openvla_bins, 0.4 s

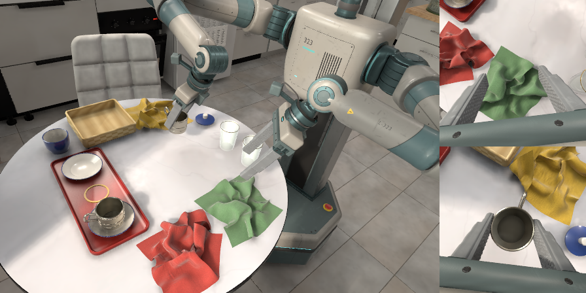R -140 -89 964, -46 52 72, 49 -53 70, 65. L 72 37 771, -59 57 57, 12 -64 76, 86. Camera 1409, 11 -76 -64

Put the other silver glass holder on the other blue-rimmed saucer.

89 136 107 133 96 102 124 139 116 141 126 135 135 171
